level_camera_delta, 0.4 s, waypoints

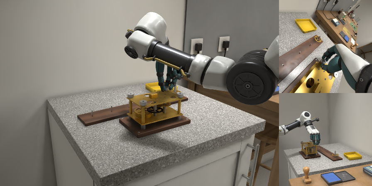R 92 251 805, 0 100 0, 68 0 73, 15, tips 14 31 124, 24 61 125, 6 60 125, -10 40 66, -21 39 60. Base. Camera 1227, 0 32 95, 100 0 0

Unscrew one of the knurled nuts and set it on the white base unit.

R502500500499425500485t501506498i500497499m500497498r500500499l500500499 B500500500
